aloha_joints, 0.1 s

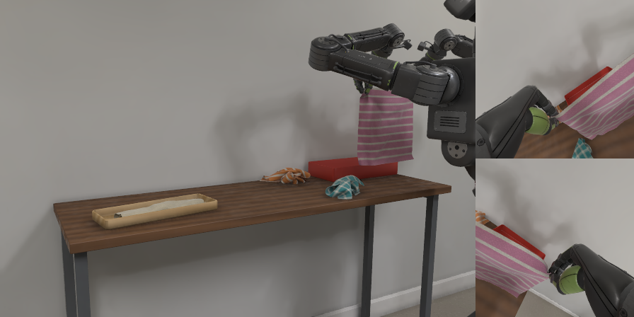R joints 109 50 -73 126 78 -97 73, 420 -164 364, 8 0 -100, 100 0 8, 0, tips 15 46 121, 21 56 125, 5 52 123, -13 52 122, -28 53 109. L joints 111 36 -75 124 77 -101 85, 413 89 366, 9 0 -100, -100 -1 -9, 0, tips 8 -42 124, 18 -46 124, 5 -53 128, -13 -47 122, -28 -49 110. Torso joints 404. Base. Camera -851 1285 376, 88 -45 -16, -46 -89 0
[1.936, 0.625, -1.317, 2.162, 1.337, -1.763, 1.484, 0.00, 0.008, -0.042, 0.124, 0.018, -0.046, 0.124, 0.005, -0.053, 0.128, -0.013, -0.047, 0.122, -0.028, -0.049, 0.110, 1.897, 0.881, -1.279, 2.208, 1.357, -1.699, 1.274, 0.00, 0.015, 0.046, 0.121, 0.021, 0.056, 0.125, 0.005, 0.052, 0.123, -0.013, 0.052, 0.122, -0.028, 0.053, 0.109, 0.404, 0.000, 0.000, 0.000]

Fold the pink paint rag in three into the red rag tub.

[1.935, 0.625, -1.318, 2.158, 1.334, -1.762, 1.481, 0.00, 0.017, -0.065, 0.114, 0.020, -0.035, 0.119, 0.005, -0.042, 0.122, -0.013, -0.047, 0.122, -0.028, -0.049, 0.110, 1.895, 0.880, -1.280, 2.204, 1.355, -1.698, 1.271, 0.00, 0.017, 0.059, 0.115, 0.020, 0.045, 0.121, 0.005, 0.050, 0.122, -0.013, 0.052, 0.122, -0.028, 0.053, 0.109, 0.404, 0.000, 0.000, 0.000]
